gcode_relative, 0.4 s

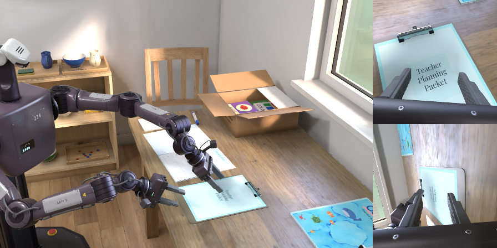R 721 87 99, 64 60 -48, -33 -35 -88, 41. L 793 282 67, 61 25 -75, 38 -93 0, 79. Camera 1339 -985 1056, -42 77 -47, 88 48 0

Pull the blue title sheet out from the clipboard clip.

T1 G91 G1 X30.2 Y29.5 Z-34.7 A0.3 B2.0 C-1.1 S41.4
T2 G91 G1 X13.0 Y4.8 Z-15.4 A0.2 B-0.1 C0.1 S79.0
